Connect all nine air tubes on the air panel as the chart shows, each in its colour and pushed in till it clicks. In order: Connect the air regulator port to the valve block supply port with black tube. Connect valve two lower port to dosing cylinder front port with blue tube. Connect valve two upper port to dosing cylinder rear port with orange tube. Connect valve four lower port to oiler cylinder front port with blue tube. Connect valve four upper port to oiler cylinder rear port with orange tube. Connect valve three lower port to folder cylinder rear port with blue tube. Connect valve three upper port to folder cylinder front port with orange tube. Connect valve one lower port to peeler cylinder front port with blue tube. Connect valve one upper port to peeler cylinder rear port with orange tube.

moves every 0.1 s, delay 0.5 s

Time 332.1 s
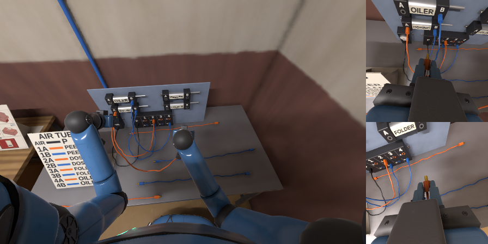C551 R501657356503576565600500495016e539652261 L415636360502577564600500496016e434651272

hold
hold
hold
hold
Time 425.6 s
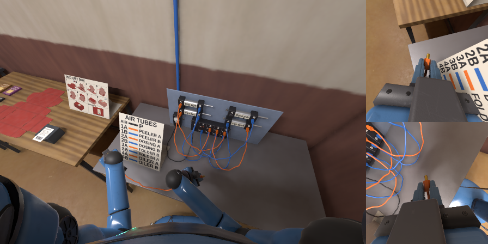C551 R523696311554579529539507408016e551656242 L390695340445573541568510573016e447656240

R504476518500483500500 L552490493497514502500
R504479519501482500500 L552493493498514503500
R503482520501482499500 L553495493498514503500
R503485521500483499500 L554496492498513502500
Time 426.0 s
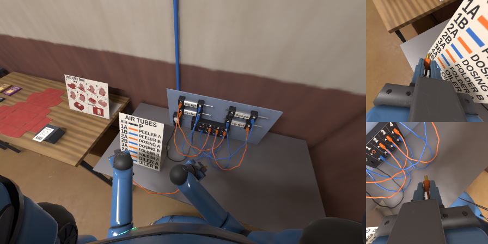C551 R526681318550577539560501420016e552656241 L410685338452571551583517554016e448654229

R502488522500483500500 L553498492498512502500
R502490522500482500500 L553499493498511502500
R502492522500482500500 L554500493498511501500
R502494522500482501500 L554502492498510501500
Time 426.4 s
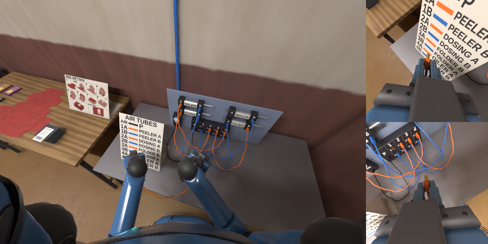C551 R528671325541577549577500436016e553656240 L431681335460571557591522536016e442653223

R502495521501483500500 L552503492499509502500
R502496519501485500500 L548503492499509501500
R501498515500488500500 L537503494498507501500
R500499510500492500500 L526503497499504500500
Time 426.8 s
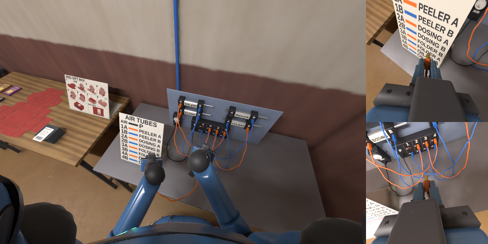C551 R529664336524577559593500463016e553656241 L457679331469571563595528515016e435653226

R500499505500496500500 L513502499500502500500
L504500499
hold
hold
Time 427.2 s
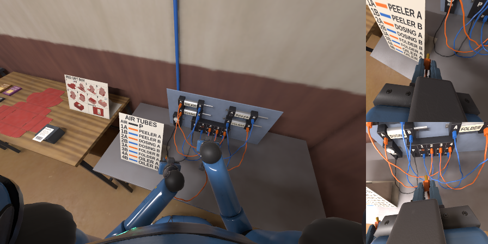C551 R529662345508577564599500488016e552656243 L479680327477572566595530500016e435655235

hold
B504499493
B512498478
B521497461
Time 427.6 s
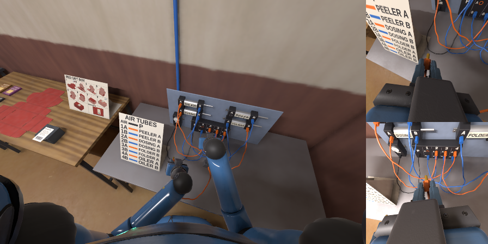C551 R530662348503577564600500496016e552656244 L486681326479572566595531496016e438655238

L501501504499500500500 B527495450
B530494444
L502501503 B529495445
B525496453
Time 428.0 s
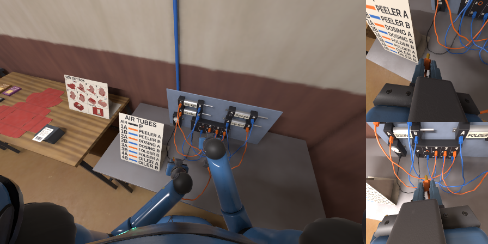C551 R530662348503577564600500495016e552656245 L487681326479572566595531496016e438655239

B517497467
B508498484
hold
hold
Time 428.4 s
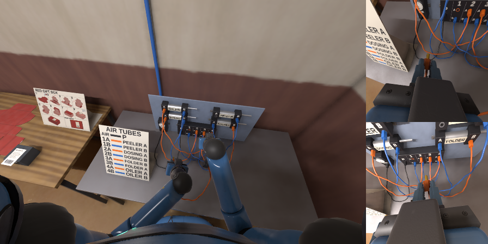C551 R530662348503577564600500495016e552656244 L486681326479573566595530496016e438655238

hold
hold
hold
hold
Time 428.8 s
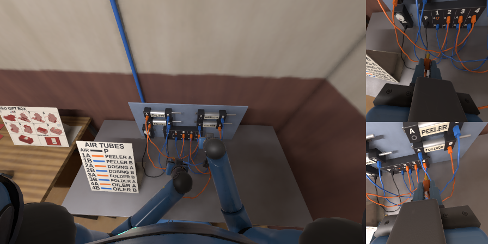C552 R529662347503577564600500496016e551655243 L486681325479573565595531496016e437655237

hold
hold
hold
hold
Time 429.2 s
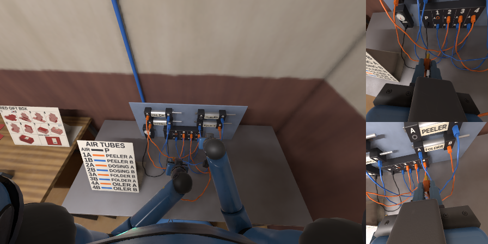C551 R530662348503577564600500495016e552656245 L487681326479573566595531496016e438655239

R496500506 L503511500
R492501512 L506524501
R489502517 L508536504
R488502520 L509542508
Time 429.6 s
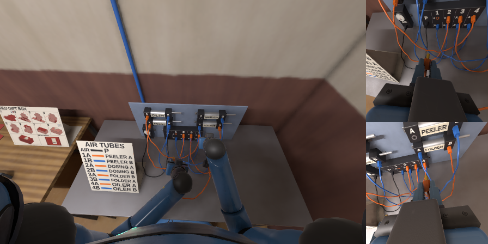C551 R530662348503577564600500495016e552656244 L486681326479573566595531496016e438655238

R491502519 L506533521
R495501517 L503521535
R498501514 L502512542
R500501511 L501507545
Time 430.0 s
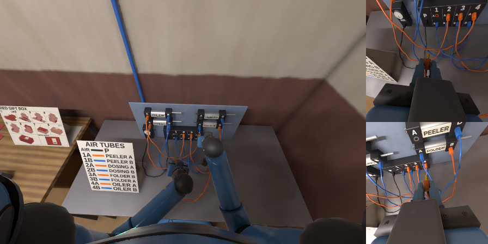C551 R528662350503577564600500495016e551655247 L487684326479573566595531496016e438655239

R500500510 L500505545
R499501510 L500505545500501500500
R498501511 L499507544
R499503512 L498510543
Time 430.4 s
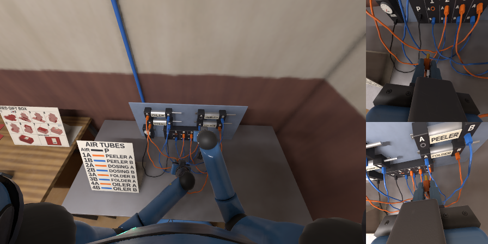C551 R524663359503577564600500495016e548654255 L490701335479573566595531496016e444656243

R500506516 L496515537
R501507518 L495519529
R501507516 L495519521
R500506513 L495515515
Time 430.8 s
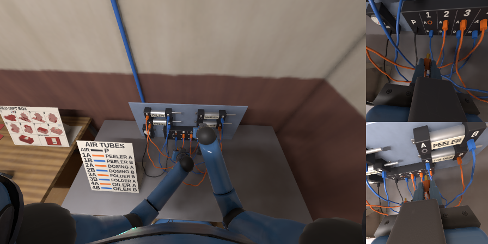C551 R524664364503577564600500495016e546653259 L490704355479573565595531496016e453655254

R500503507 L497508507
hold
hold
hold
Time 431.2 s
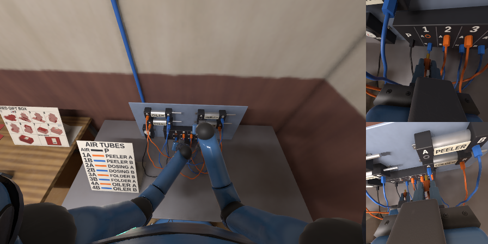C551 R524666370503577564600500495016e545652263 L489711372479573565595531496016e460652267

L500499500
L500499501
hold
hold
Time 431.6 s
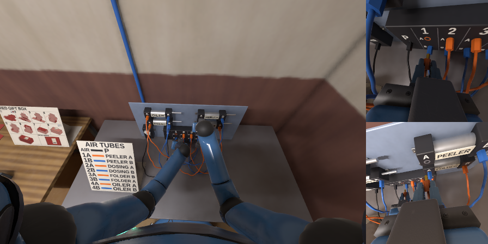C551 R524668374503577564600500495016e545651266 L488716376480573565595531495016e461651270

hold
hold
R503499506 L499498507499500500500
R505499514500499500500 L498497515
